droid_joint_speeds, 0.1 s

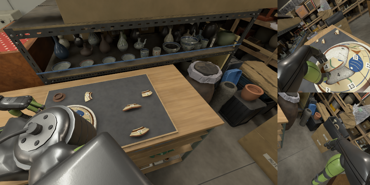R joints 46 93 -5 129 95 -92 39, 330 -353 363, 0 0 -100, 100 0 0, 96, tips 15 -12 123, 21 106 124, 4 106 125, -13 107 122, -28 104 102. L joints 103 146 -103 64 135 -104 -103, -44 592 124, 24 -26 -93, -83 44 -34, 31, tips 15 -24 125, 24 -69 125, 6 -72 125, -10 -43 56, -22 -42 51. Torso joints 421. Base. Head 46 46. Camera 73 58 592, 49 50 -72, 71 -70 0

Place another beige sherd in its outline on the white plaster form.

[0.02, 0.03, -0.04, 0.00, 0.01, 0.04, -0.01, 0.00, 0.000, 0.000, 0.000, 0.000, 0.000, 0.000, 0.000, 0.000, 0.000, 0.000, 0.000, 0.000, 0.000, 0.000, 0.000, 0.05, -0.15, -0.36, -0.39, 0.08, -0.17, -0.62, 0.83, 0.000, 0.000, 0.000, 0.000, 0.000, 0.000, 0.000, 0.000, 0.000, 0.000, 0.000, 0.000, 0.000, 0.000, 0.000, 0.000, 0.000, 0.000, 0.00, 0.00, 0.00]
